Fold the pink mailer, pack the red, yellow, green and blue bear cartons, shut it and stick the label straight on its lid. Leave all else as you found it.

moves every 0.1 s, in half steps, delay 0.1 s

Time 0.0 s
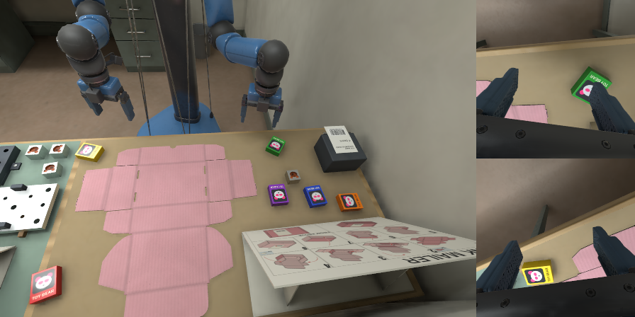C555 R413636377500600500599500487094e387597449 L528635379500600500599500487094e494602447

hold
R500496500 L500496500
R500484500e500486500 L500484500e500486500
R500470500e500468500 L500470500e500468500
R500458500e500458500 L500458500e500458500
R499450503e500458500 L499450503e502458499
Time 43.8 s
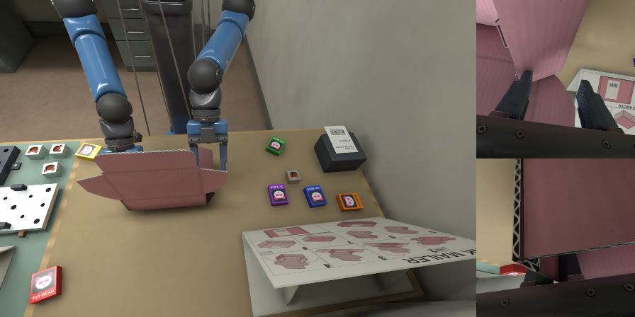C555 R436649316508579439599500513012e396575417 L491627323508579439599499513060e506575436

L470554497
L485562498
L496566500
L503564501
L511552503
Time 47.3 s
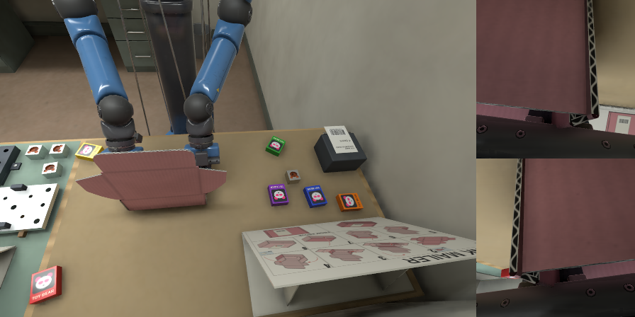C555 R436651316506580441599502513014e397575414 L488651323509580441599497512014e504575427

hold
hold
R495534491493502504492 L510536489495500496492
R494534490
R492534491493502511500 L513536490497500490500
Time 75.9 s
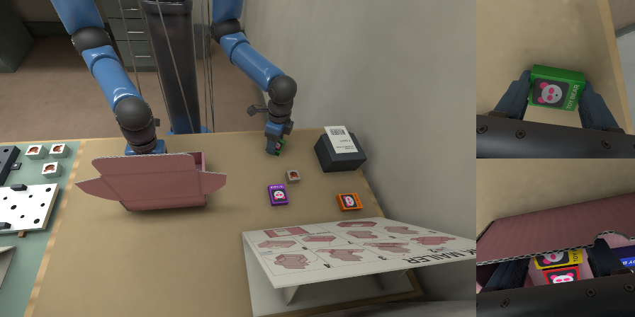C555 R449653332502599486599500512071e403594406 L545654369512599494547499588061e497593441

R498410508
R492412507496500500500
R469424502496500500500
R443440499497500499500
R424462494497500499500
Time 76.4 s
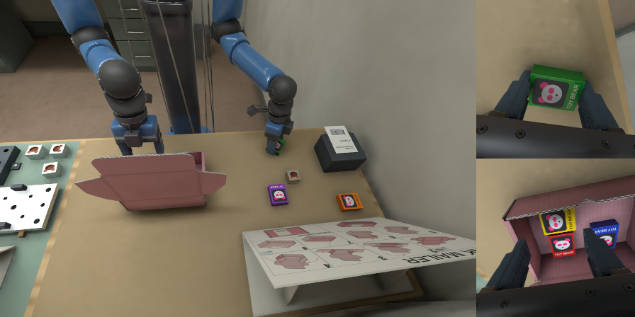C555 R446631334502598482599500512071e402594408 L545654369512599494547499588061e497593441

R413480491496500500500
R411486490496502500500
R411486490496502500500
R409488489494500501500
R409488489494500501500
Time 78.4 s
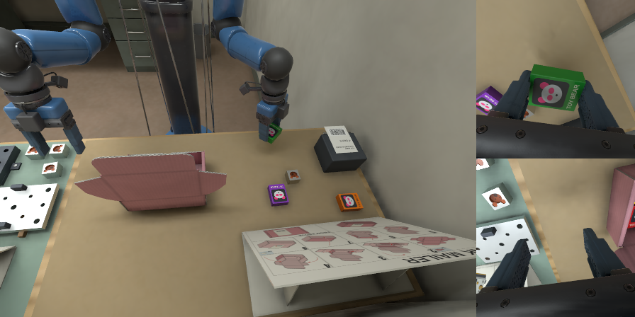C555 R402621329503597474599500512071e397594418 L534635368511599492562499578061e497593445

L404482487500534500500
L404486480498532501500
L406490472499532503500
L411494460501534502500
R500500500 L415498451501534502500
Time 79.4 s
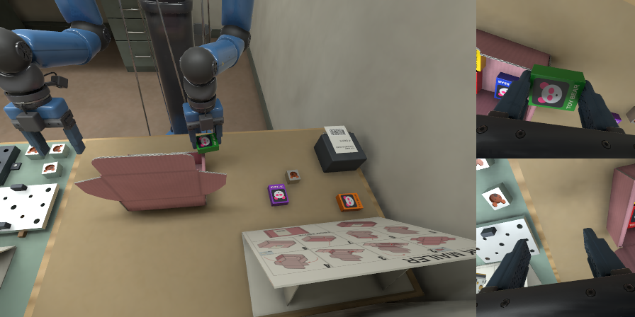C555 R402621329503597474599500512071e397594418 L485631348504599487596499526061e504594430

L426502446500520500500
L454500467
L487498489499504503500
hold
hold
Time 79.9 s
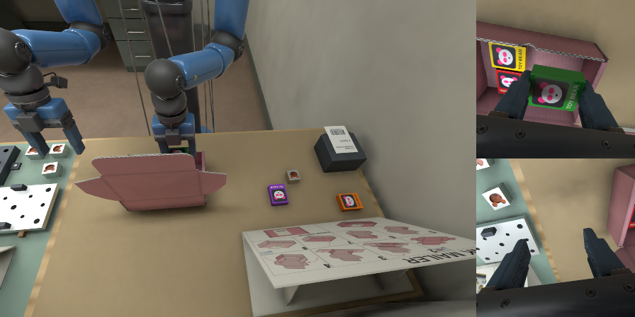C555 R401621329503597474599500512071e397594418 L470631337502599487599499511061e499593417

L501500502
hold
R519488493497500499500 L500520496
R557468482493500500500 L499556491
R582454474488500500500 L501576490
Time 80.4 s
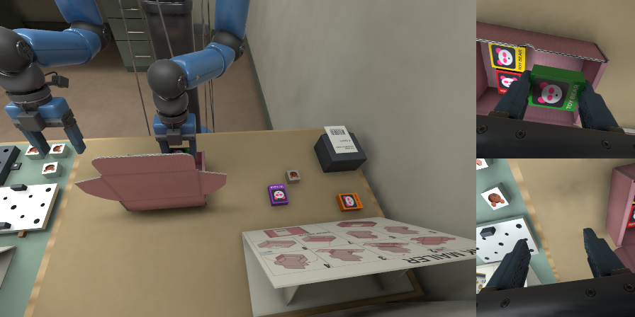C555 R403620329503596473599500512071e397594418 L471633337501599486599500511061e499594417

R591450474486500499500 L503576493
R591450474486500497500 L502564496
R591450474486500497500 L501550497
R568462481489500497500 L501532497499500498510
R530484492 L500514500
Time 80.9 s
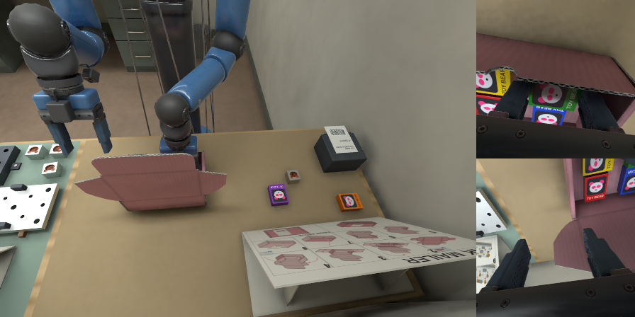C555 R428606321504592461599500511071e400594407 L471652335502599487599500511061e500594417

hold
hold
hold
R500498500
L500476500498500501500
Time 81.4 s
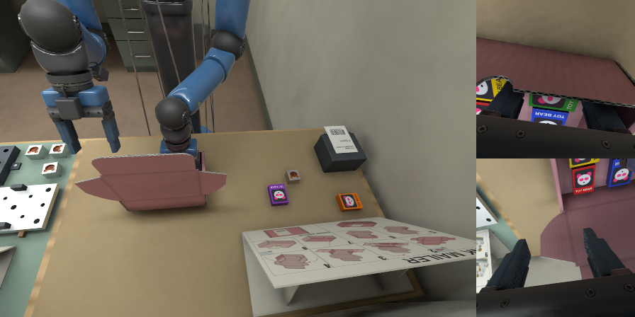C555 R431604320505591459599500511071e401594406 L471654335502599486599499511071e500594417

L499436503496500500500
R500500500 L501408509493500500500
L503400510492500498500
L521410511492500498500
L548426511493500500500
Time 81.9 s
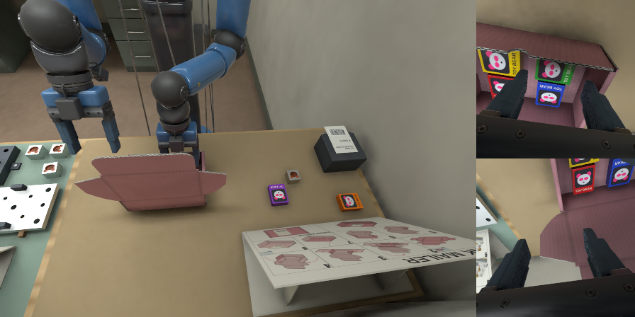C555 R431604320505591460599500512071e401594405 L471636336502598481599500511071e500594420

L573442513493500500500
L585456514493500500500
L570472512495500499500
L534488506
hold
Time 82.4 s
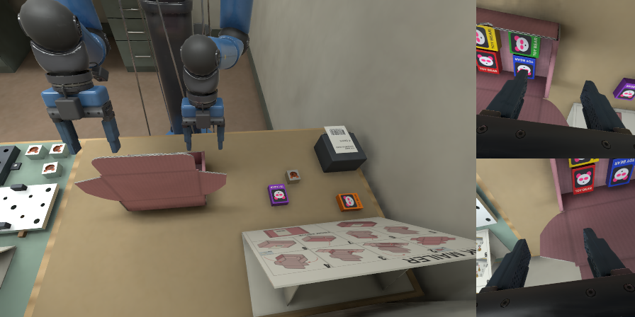C555 R432604320505591460599500512071e401594405 L489621340502597475599501511071e504594427

hold
hold
hold
L500498500
R501490502e500490500 L500490500e499490498
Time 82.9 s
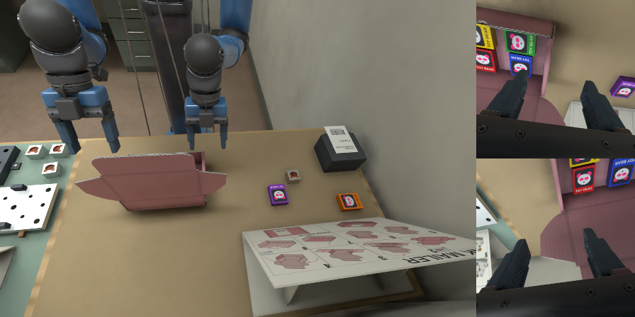C555 R431604320505591460599500512071e401594405 L490621340503597474599500511071e504594427

R500474500e500476500 L500476500e500476500
R500460500e501464497 L500460500e499464498
R500452500e503460493 L500450500e500460496
R500452500e502460496 L500452500e500460496
R500458500e502460499 L500458500e499460498
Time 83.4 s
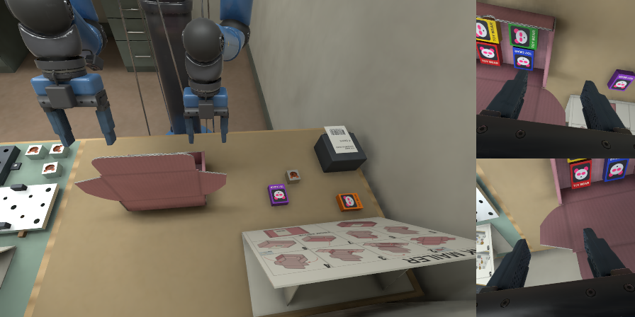C555 R432596320505591459599500512071e402587405 L490613340503597474599500511071e504588426

R500460500e500460500 L500460500e500460500
R498462501e500460500 L500462500e500460500
R498464501e499460503 L500464500e501460502
R501472502e498460508 L500472500e501460506
R501488502e497476507
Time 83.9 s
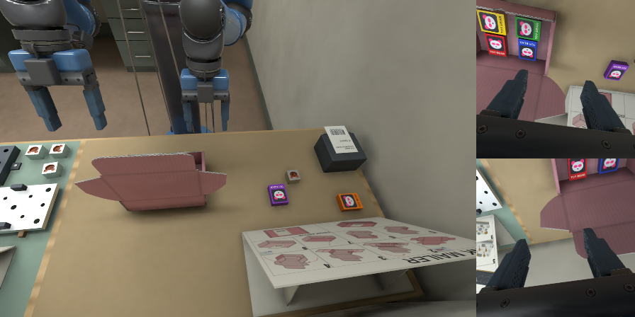C555 R431585320505591460599500512071e402576405 L490601340503597474599500511071e504576426

hold
hold
L500498500
hold
R504498495500500500460 L503502498500500500463
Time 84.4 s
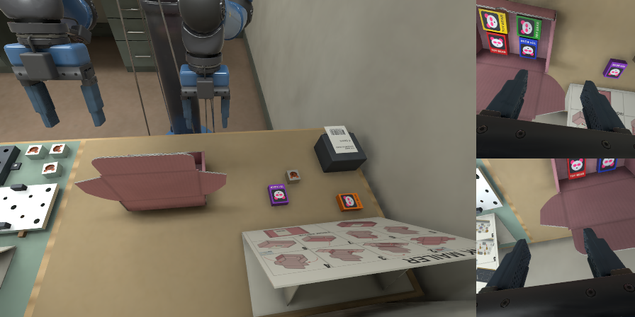C555 R431583320505591460599500512071e401573406 L490600340503597474599500511071e504573427

R529496478500500500460 L526520482500504500500
R555494460500500500460 L548536464498512501500
R567496453505500501460 L547528462497534502500
R568496450511500503460 L533510469494556501500
R571496455513500502460 L521500473492566502500
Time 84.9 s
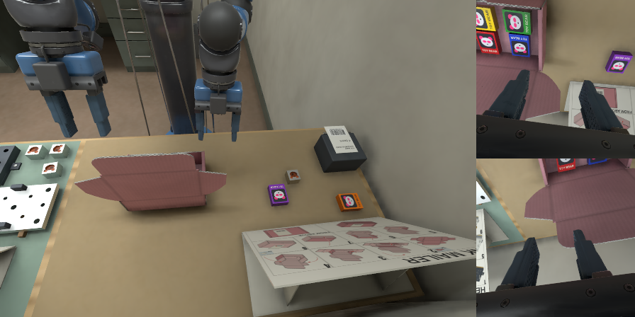C555 R441583313504592461599500511040e407571396 L497605334498596473600501498060e504573425

R568498466514500501500 L515494475492568502500
R549512485512500500500 L512490474492568502500
R531524500507500500500 L511488475493566504500
R512522504504500500500 L510488473493566504500
R502512503 L509488472492568502500
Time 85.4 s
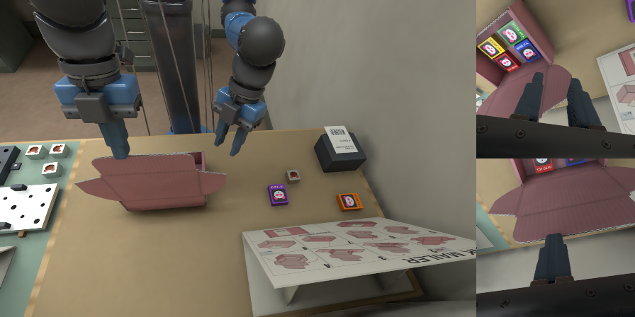C555 R457585306503596472599500511000e417565383 L502604326478594474579502438034e506573417

R498506508 L506490471492568502500
R499506517 L505494469494566501500
R495510535497500499500 L502496464494564501500
R493516551493500500500 L496498463495556503500
R493524555491500501500 L496500477497532502500
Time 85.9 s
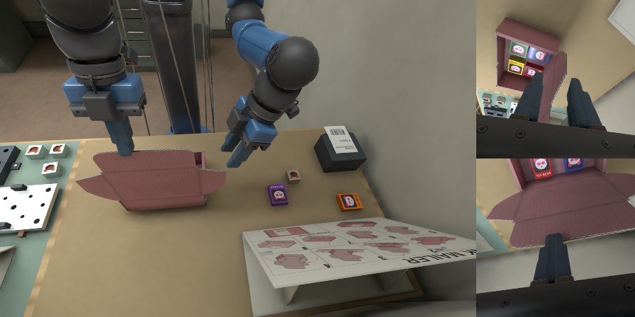C555 R457587310503596471599500511000e416567386 L503602317462592488526498403034e510569400

R493536555493498500500 L498500492498510501500
R495548550493498500500
R496560540493500500500
R498564524492500498500 L502502496
R498562513490500499500
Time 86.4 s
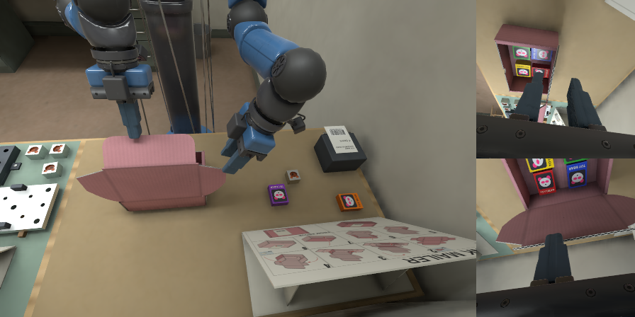C555 R455594324504592462599500511000e407572403 L503602315460591492511497401034e511567395

R499562503487498498500
R500556496487498498500
R499534498493500500500
R498506501497500499534
R496466500500496500500
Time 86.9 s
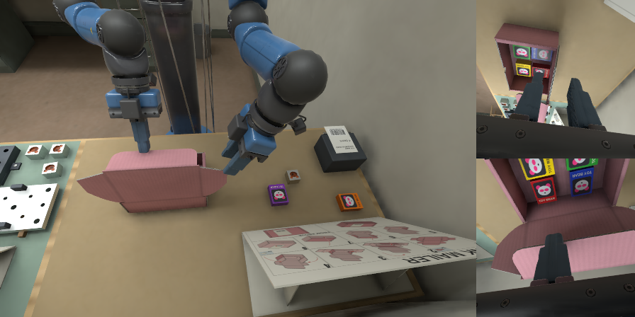C555 R455608325505588453599500512000e401573411 L503602314460591492512497401034e511567395

R488432500501490502500
R479430496501472502500
R469444491501452502500
R459460485500442504500
R451470480500440504500
